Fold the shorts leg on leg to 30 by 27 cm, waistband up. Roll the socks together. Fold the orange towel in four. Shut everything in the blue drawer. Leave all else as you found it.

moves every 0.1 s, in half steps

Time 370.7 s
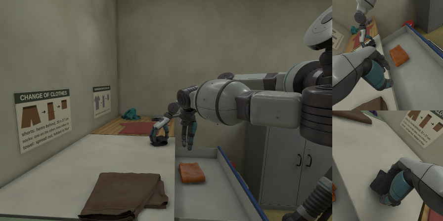C509 R495606566500600500413500451065t521511653i530594655m506598654e615500597 L531573457501599490506490401036t521470653i530414655m506413654e589513343

Rt500511500i500495500m500489500
Rt500511500i500496500m500495500
Rt500511500m500496500
Rt500504499i500496499
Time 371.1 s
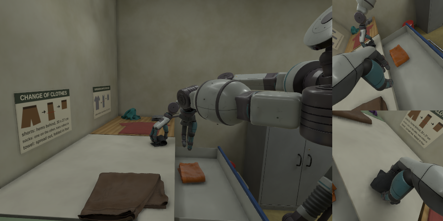C509 R495606566500600500413500451046t521523653i530589655m506590655e615500597 L531573457501599490506490401036t521470653i530414655m506413654e589513343

Rt501517497i500486497m500491498
Rt503529492i499477494m500487496
Rt503532491i499478494m500486496
Rt502519495i500487497m500490498
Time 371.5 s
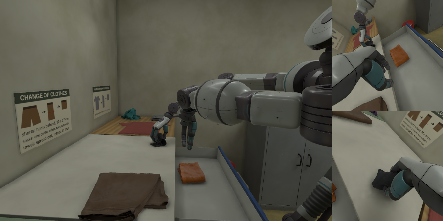C509 R495606566500600500413500451012t523542649i529573651m506577651e615500597 L531573457501599490506490401036t521470653i530414655m506413654e589513343

Rt500507499i500493499m500495500
R500502500t500501500i500495500m500498501
Rt499499501i500497500m500498501
Rt499498501i500498500m500498501
Rt499498501i500499501
Rt500498501m500499501
hold
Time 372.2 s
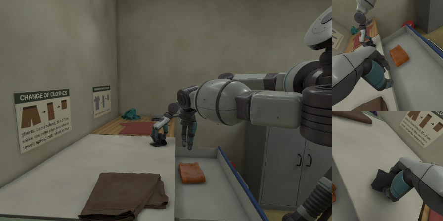C509 R495606566500600500413500451018t522535652i530573654m506575654e615500597 L531573457501599490506490401036t521470653i530414655m506413654e589513343

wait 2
Rt500502500i500498500m500498500
Rt501512498i500492498m500495499
Rt502525493i500484495m500491497
Rt503534488i499479491m500488495
Rt503532488i499479491m501489495
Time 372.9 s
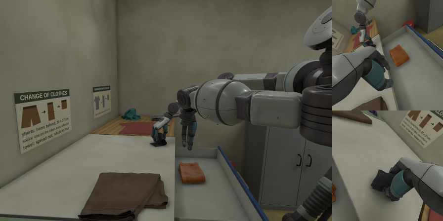C509 R495606566500600500413500451009t522540652i529570654m506570653e615500597 L531573457501599490506490401036t521470653i530414655m506413654e589513343

Rt503532488i499478491m501489496
Rm501489496
Rt503532487i500477490
Rt504534487i502476490m500488495
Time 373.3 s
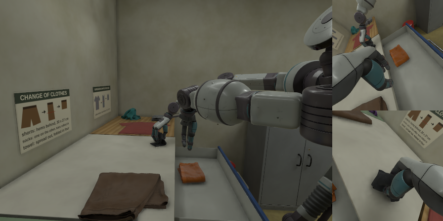C509 R495606566500600500413500451008t521540652i524569654m506568654e615500597 L531573457501599490506490401036t521470653i530414655m506413654e589513343

Ri504476490
hold
Rt505535486i504475490m501488495
hold
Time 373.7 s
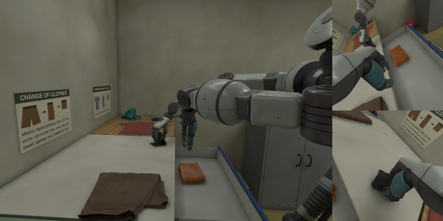C509 R495606566500600500413500451008t522540653i529569655m505568654e615500597 L531573457501599490506490401036t521470653i530414655m506413654e589513343

Ri502474489m502487494
Rt503536486
Rt503537485
Ri498474488
Rm500487494
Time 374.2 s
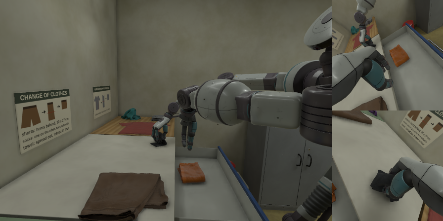C509 R495606566500600500413500451008t523540653i531568655m506567654e615500597 L531573457501599490506490401036t521470653i530414655m506413654e589513343

R500496500
R500480500
R500464500501498502500
R499452498m502487494
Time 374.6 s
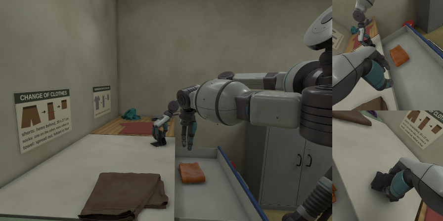C509 R495601566499600500413499451008t523539653i531568655m505567655e616497598 L530573457501599490506490401036t521470653i530414655m506413654e589513343

R505450496500496500500t503538485
R511448495501494498500
R519448492500492500500
R526452490500492500500i498473488m500486493
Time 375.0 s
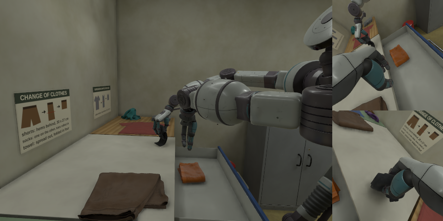C509 R497591565499600500415500447008t524540653i531568655m506567655e619491600 L530573457501599490506490401036t521470653i530414655m506413654e589513343

R533458490500492500500
R532464488499492498500i498473488m501486493
R526474490499494498500t503539484i500472488
hold
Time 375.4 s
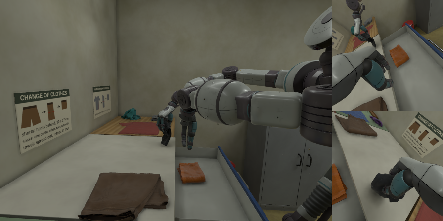C509 R503585563499600501418500443007t523539654i530567656m505566655e624487604 L531573457501599490506490401036t521470653i530414655m506413654e589513343

hold
R498500501t503540484m501486493
hold
hold
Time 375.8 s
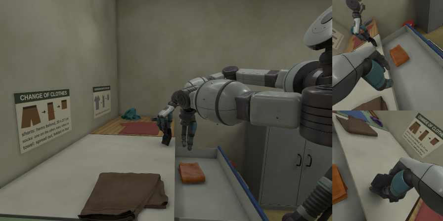C509 R503585563500600500418500443007t523539654i530567656m504565655e625486605 L530573457501599490506490401036t521470653i530414655m506413654e589513343

Ri499472487m502486493
Rt503541483
Ri499472487
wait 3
R521490494500494500500
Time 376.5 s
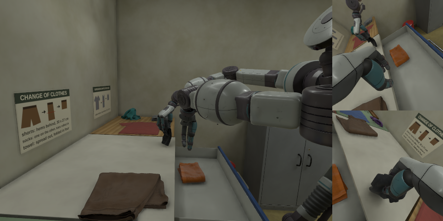C509 R503585563500600500418500443007t523538654i529567656m504565655e625487605 L530573457501599490506490401036t521470653i530414655m506413654e589513343

R544482485500486500500
R559476480500480500500
R567480478499478498500
R573484478499478498500
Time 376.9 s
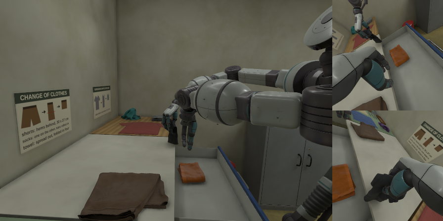C509 R512581560499600501424500436007t523539654i529567656m504565655e632485609 L531573457501599490506490401036t521470653i530414655m506413654e589513343

R576490475499476498500
R581500472499474498500
R586508468499474498500
R592516466499474498500e542500523
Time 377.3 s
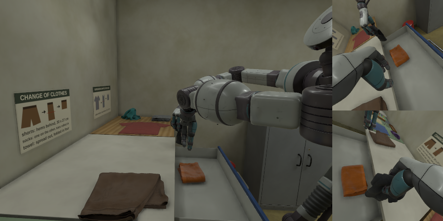C509 R529580554499600501437500423007t524539654i529567656m504564655e641485615 L530573457501599490506490401036t521470653i530414655m506413654e589514343

R594522464499472498500e537492518 Le500492500
R595530463499470498500e534502517
R594530464499470498500i499471487m503487493e534512517
R595540468499472496500e532518516
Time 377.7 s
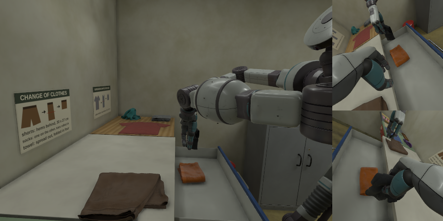C509 R548585547499600501453500412006t525539654i529567656m504564655e649486619 L531573457501599490506490401036t521470653i530414655m506413654e589513343

R585536470499474498500
R579540470499474498500e517502508
R576550473499474498500e507506504
R566550476499476498500e506510505
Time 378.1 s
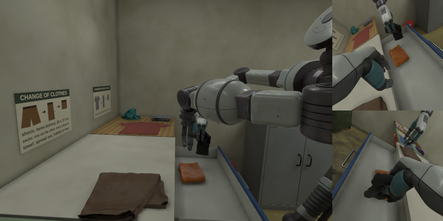C509 R565593541499600500470500405006t526539654i529567656m505564655e653487621 L531573458501599489506489401036t521470653i530414655m506413654e589513343

R563554479499478498500e501508502
R557556481499480498500e488502495
R549552483500482500500t500541483
R545554484500484500500
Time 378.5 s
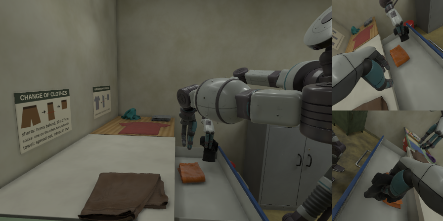C509 R576604537500600500484500401006t526539654i529567656m505564655e652488621 L530572458500599490506490401036t521470653i530414655m506413654e589512343

R538550489499486498500e486512496
R521528494500490500500
hold
hold
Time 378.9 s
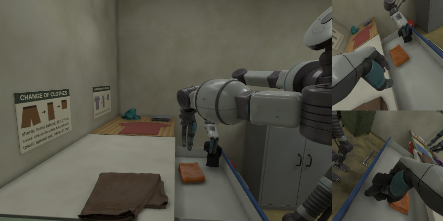C509 R582611535500600500490500400006t527539654i529567656m505564655e651490620 L530573457501599490506489401036t521470653i530414655m506413654e589513343

hold
hold
hold
hold
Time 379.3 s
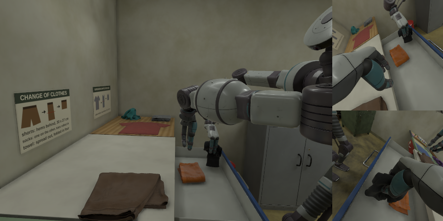C509 R582610535500600500490500400006t527539654i529567656m505564655e651490620 L531573457501599490506490401036t521470653i530414655m506413654e589513343

hold
hold
hold
hold
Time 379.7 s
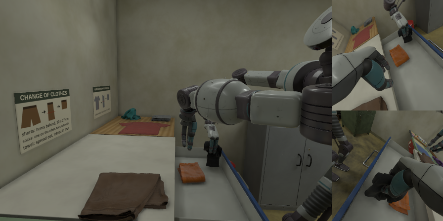C509 R582610535500600500490500400006t527539654i529567656m505564655e651490620 L531573457501599490506490401036t521470653i530414655m506413654e589513343

hold
hold
hold
hold
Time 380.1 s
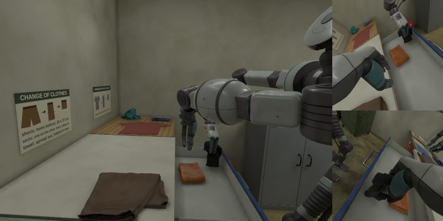C509 R582610535500600500490500400006t527539654i529567656m505564655e651490620 L530573457501599490506490401036t521470653i530414655m506413654e589513343

hold
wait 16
R504510507
R507522517
R507530525499500498500e500508500
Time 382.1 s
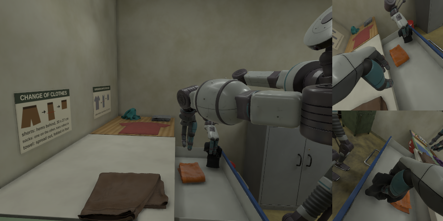C509 R583613537500600500490500400006t527539654i529567656m505564655e651491620 L531573457501599490506490401036t521470653i530414655m506413654e589513343

R506532527e493500496
R503534532506500498500e488492495
R503538539510500499500e488494495
R502540541514500498500e488500495
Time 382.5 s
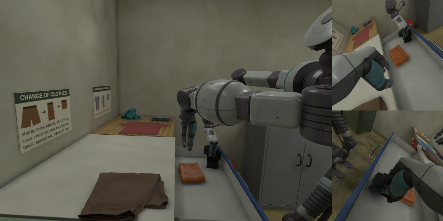C509 R584621545501600504490504401006t527539654i529567656m505564655e649491620 L531574457501599489506489401036t521470653i530414655m506413654e589513343

R499536540515500500500e488498493
R502536535515500500500e478492490
R504534528515500500500
R502530522516500497500m501487493
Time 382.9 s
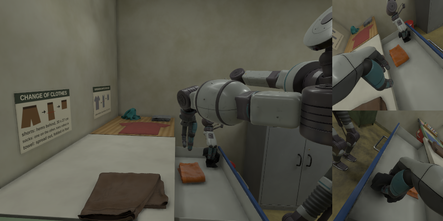C509 R584627551502599512490512401006t527539654i529567656m505563654e646490618 L531573458501599489506489401036t521470653i530414655m506413654e589513343

R499522519516500497500
R500520513516500497500
R500520508516500499500t500542483i499470487
R498514501518500499500m504488494
